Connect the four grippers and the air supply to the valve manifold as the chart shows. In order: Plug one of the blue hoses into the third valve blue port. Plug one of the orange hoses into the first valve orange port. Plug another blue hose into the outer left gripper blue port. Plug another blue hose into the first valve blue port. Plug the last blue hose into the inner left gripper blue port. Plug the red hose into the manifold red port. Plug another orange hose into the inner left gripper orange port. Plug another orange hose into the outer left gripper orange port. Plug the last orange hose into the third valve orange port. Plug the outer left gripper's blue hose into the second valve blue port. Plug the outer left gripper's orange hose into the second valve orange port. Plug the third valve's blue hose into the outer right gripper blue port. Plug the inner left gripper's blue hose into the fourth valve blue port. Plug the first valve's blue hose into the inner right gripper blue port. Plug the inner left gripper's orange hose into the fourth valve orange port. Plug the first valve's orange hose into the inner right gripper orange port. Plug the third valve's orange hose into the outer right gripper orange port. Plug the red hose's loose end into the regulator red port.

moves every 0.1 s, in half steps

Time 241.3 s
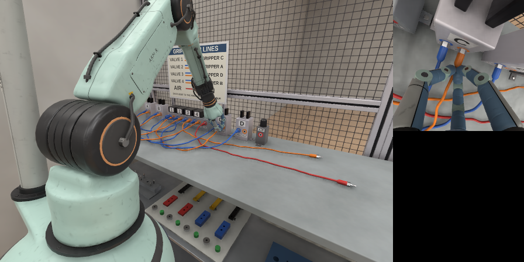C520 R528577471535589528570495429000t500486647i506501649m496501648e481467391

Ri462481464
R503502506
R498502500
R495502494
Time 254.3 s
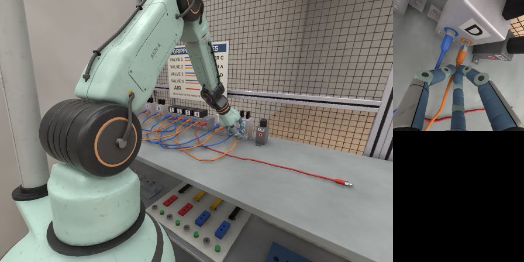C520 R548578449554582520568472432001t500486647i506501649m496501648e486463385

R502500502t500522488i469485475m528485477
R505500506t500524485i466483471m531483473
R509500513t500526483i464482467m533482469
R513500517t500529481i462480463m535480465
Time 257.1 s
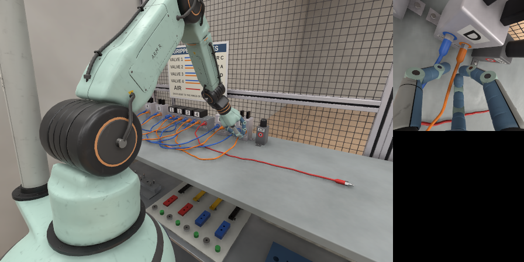C520 R550578450555581521568472433013t500475646i508505646m492505647e486464385

R493450485500502500500
R505446464502512502500
R523458446504526502500
R542478433506538504500
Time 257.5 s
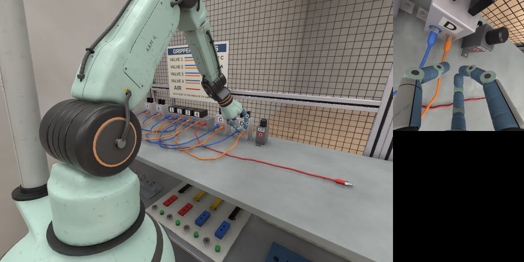C520 R551567443556581517562474426014t500474647i508505646m492505647e484456378

R554498428506544504500
R560506427506546504500
R560508425508548505500
R561508423508548503500
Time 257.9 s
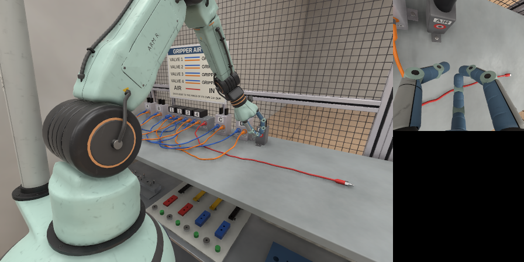C520 R563568426556583503533480408014t500474647i508505646m492505646e489456374

R561508423506548502500
R560510425508548505500
R560510425508548505500
R561512423508548505500
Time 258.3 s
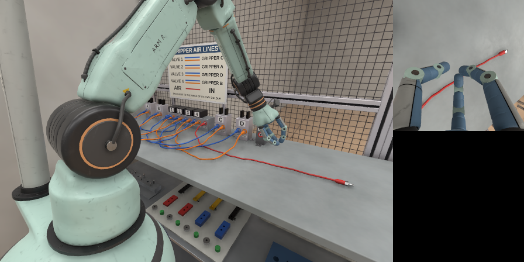C520 R576570409551585488498487401014t500474647i508505646m492505646e496459372

R561514423508548505500
R560514425506546502500
R560514425506546502500
R560516427508546503500
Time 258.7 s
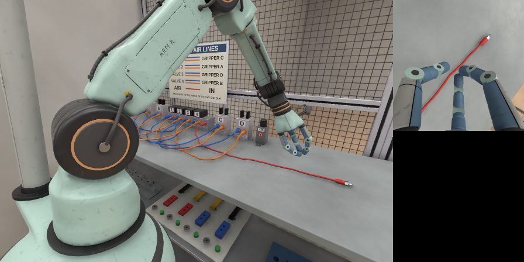C520 R589573391542587476464492407014t500474647i508505646m492505646e506464369

R556516428508544503500
R545512442506536502500
R531508460504524502500
R518504479502512500500
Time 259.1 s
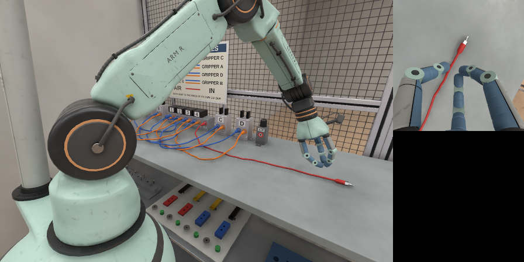C520 R598576379533590470441495419014t500474647i508505646m492505646e515470365

R504502494500504500500
hold
hold
R509518493504500504500
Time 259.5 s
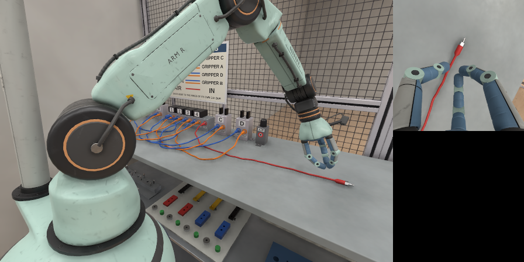C520 R599576378532590470438495421014t500474647i508505646m492505646e515470365

R517536485507502511500
R517544483509504511500
R513542489507502509500
R507534493
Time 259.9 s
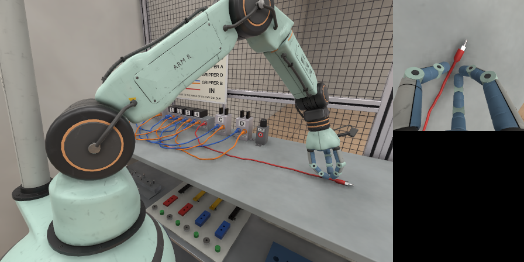C520 R602585375524593474437495422014t500474647i508505646m492505646e521476363

R500526498502500502500
R498516500
Rm498500501
Rt500498501m496500502
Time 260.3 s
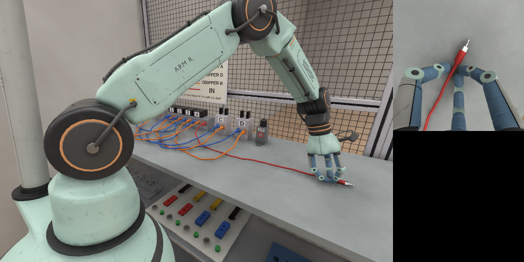C520 R602587374524594475437496422013t500475646i509505646m493505646e522478363

Rm495501502
Rt500504501i496498500m503498501
hold
Rt500505500i495498500
R498510498t500506500m502498500
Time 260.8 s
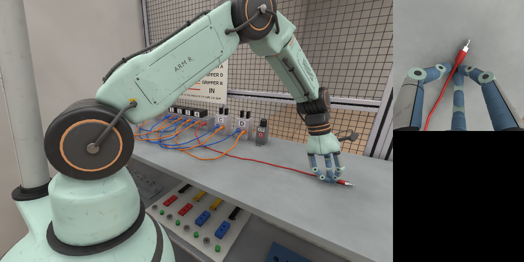C520 R603587375524594476437496422010t500477647i508504648m495504647e522477363

Rt500506500
Rt500505500
Rt500505500i492497498m505497500
Rt500505500
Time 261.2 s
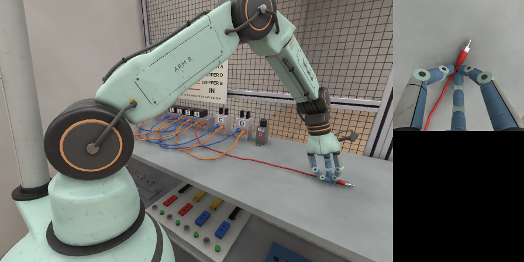C520 R602587375524594475437496422005t500483647i508503648m496503647e522477363

Rt500506500
Rt500507499
Rt500507497i487495493m509495495
Rt500518491i473487482m522487484
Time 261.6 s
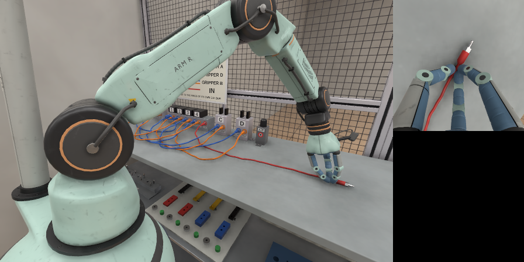C520 R602587375524594475438496422003t500485648i508503650m497502648e522477363

Rt500527483i463481468m532481470
R500508498t500530481i460479463m535479465
R502502498t500529481
R502492498
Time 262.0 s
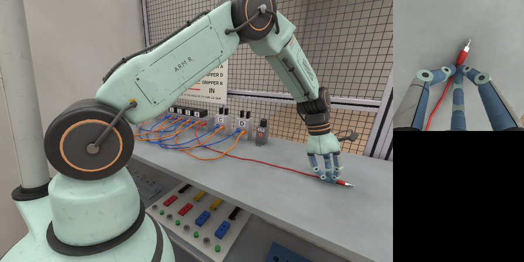C520 R602587374524594475437495422000t500486647i507501649m497501648e522477363

R500482498
R500472500t500524486i466483472m530483474
R500466500t500518491i473487481m523487483
R500464500t500515492i476489484m519489486
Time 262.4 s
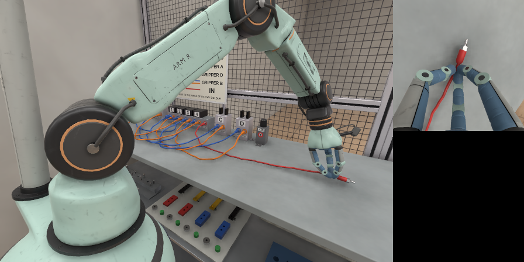C520 R602582374524594475437495422000t500486647i507501649m497501648e521475362

R500466500
R500482500
R500494500
hold
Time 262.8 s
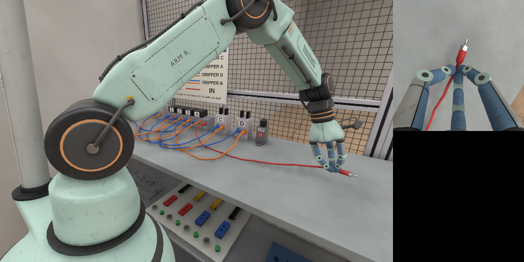C520 R602577374524594475437495422001t500485647i507501649m497501648e519472362

hold
R489490513498490498500
R476480526496480496500
R463472537494470496500
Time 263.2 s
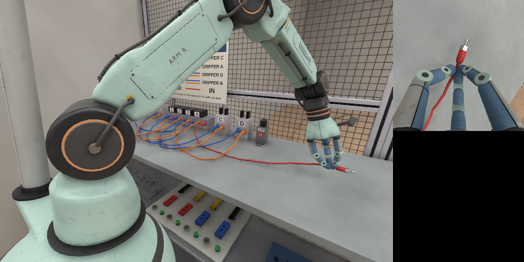C520 R601576376526593475441495419001t500485647i507501649m497501648e516470363

R456468543494464496500
R454466548492462495500m520489486
R454468548493460493500t500517491i475488482m521488484
R452472550495460494500t500515492i476489484m520489486
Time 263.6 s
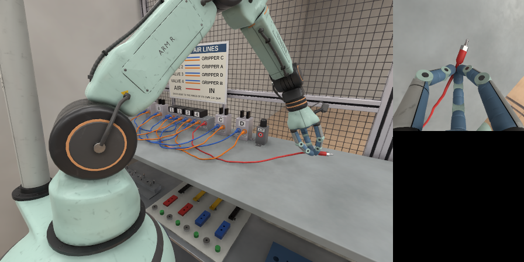C520 R592569386536591479465492407001t500486647i507501649m497502648e506461364

R452476548494460496500t500517491i475488482m521488484
R454480548492460495500t500515492i476489484m520489486
R454486548494460496500t500518491i473487481m523487483
R452494550494460496500t500521488i470485477m526485479
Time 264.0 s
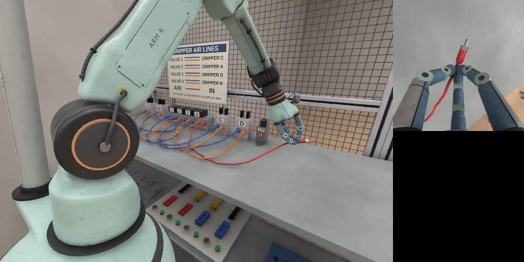C520 R581563399546588489499488401001t500486647i507501649m497502648e497455365

R452500548495460494500t500523486i467484473m529484475
R452504550495460494500t500526484i465482469m532482471
R452506550494460496500t500528482i462481465m534481467
R450510552492460495500t500529481i461480463m535480465
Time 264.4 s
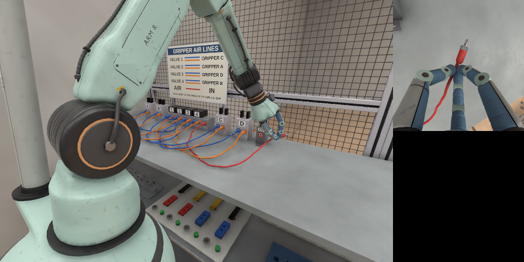C520 R570564410552585500528482406000t500486647i506501649m497501648e491452366

R449514554493460493500
R447518556495460494500t500527483i464482467m533482469
R449522556494460496500i463481466m534481468
R465530555494464496500t500529481i461480463m535481465
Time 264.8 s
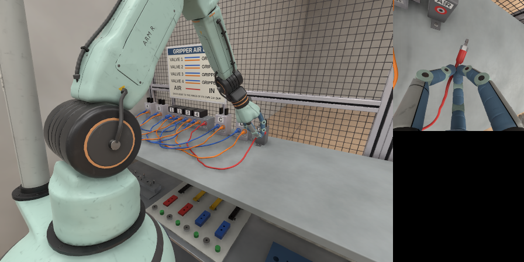C520 R559567423555583511554475420000t500486647i506501649m497501648e487452370

R486536553496470496500
R503534542498478498500t500527483i464482467m533482469
R512528529498486498500t500523487i468484474m529484476
R509516513t500522488i469485476m528485477
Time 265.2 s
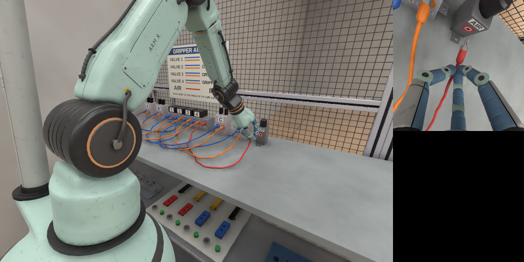C520 R559575432554582518566471431000t500486647i506501649m497501648e490458376

Rt500516492i476489484m521489485
Rt500515493i477489485m520489486
Rt500515492
Ri477489484
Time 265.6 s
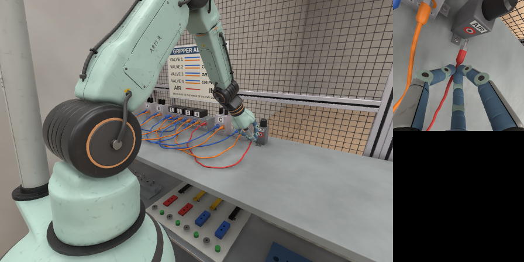C520 R559575433554582518567471431001t500485648i506501649m496501648e490458376

R505500506
R511502515
R509502515
R503500508500498500500
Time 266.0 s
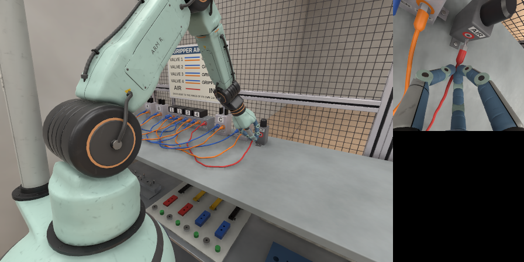C520 R560576435554582518567471431001t500485647i506501649m496501648e491460377

hold
hold
hold
R506504502
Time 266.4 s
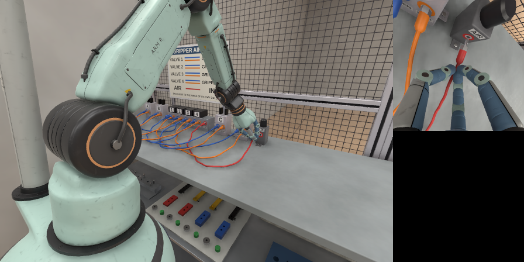C520 R561575435554582519567471432001t500485647i506501649m496501648e491460377

R510508503
R508508503
R506504502
R506502502
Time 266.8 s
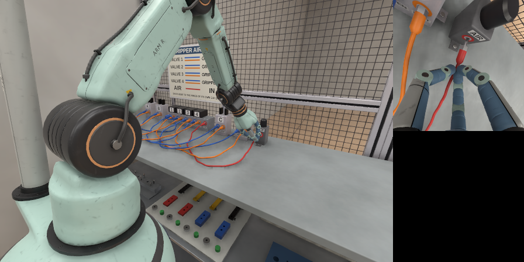C520 R562577436554582519567471432001t500485647i506501649m496501648e492461378

R506502502
R504502504
R503500506
hold
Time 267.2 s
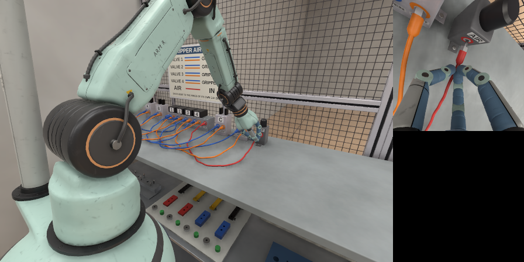C520 R563577437554582519567471432001t500485647i506501649m496501648e493462379

Rt500517491i475488483m522488484
Rt500519489i472486479m525486480
Rt500522487i469485475m528485476
Rt500526484i465482469m532482471
R496498496t500528482i463481465m534481467
